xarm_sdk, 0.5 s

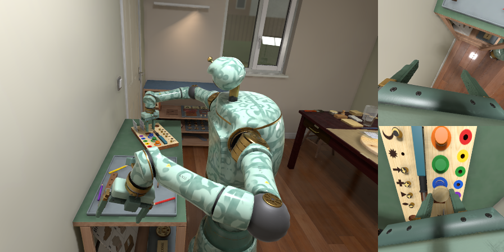R 449 -500 82, 1 0 -100, 78 63 1, 40. L 486 372 220, 42 -9 -90, -90 -16 -41, 105. Base. Camera 367 873 735, -11 -90 -41, -99 10 6
right.set_servo_cartesian([449.4, -500.2, 81.9, 179.6, 0.3, 129.1])
right.set_gripper_position(312)
left.set_servo_cartesian([485.5, 371.8, 220.5, -155.7, -8.5, -83.7])
left.set_gripper_position(814)
base.move(0.0, 0.0, 0.0)

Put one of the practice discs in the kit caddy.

right.set_servo_cartesian([423.7, -618.3, 85.6, 180.1, 0.4, 129.1])
right.set_gripper_position(297)
left.set_servo_cartesian([485.8, 372.1, 220.3, -155.7, -8.4, -83.7])
base.move(0.0, -0.1, 0.0)
